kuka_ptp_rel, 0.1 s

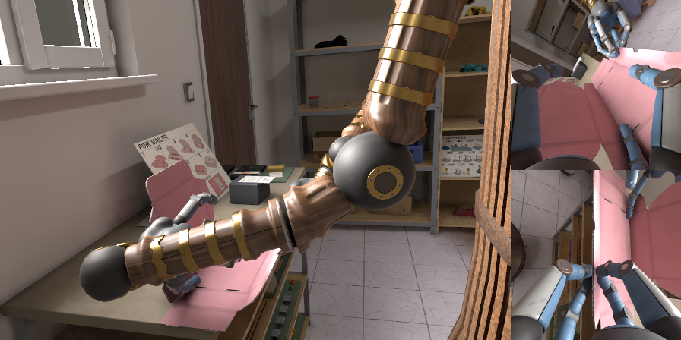R joints -95 -50 26 112 161 28 -48, 425 -83 28, 53 51 -68, 78 -60 16, 6, tips 0 -13 175, 12 0 174, 2 12 174, -11 -1 174. L joints 6 11 11 67 68 -106 -30, 559 95 101, -9 -96 -26, -97 14 -19, 162, tips 0 91 179, 90 0 179, 0 -91 179, -91 0 179. Torso joints 577. Base. Camera 202 806 454, 29 -92 -25, -96 -28 -8

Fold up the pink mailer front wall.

R: PTP_REL {A1 -3.77, A2 -1.73, A3 0.51, A4 0.38, A5 0.30, A6 1.05, A7 4.44}
R: GRIP(0.0)
L: PTP_REL {A1 -0.01, A2 -0.05, A3 0.00, A4 0.13, A5 0.03, A6 -0.02, A7 0.07}
L: GRIP(161.0)
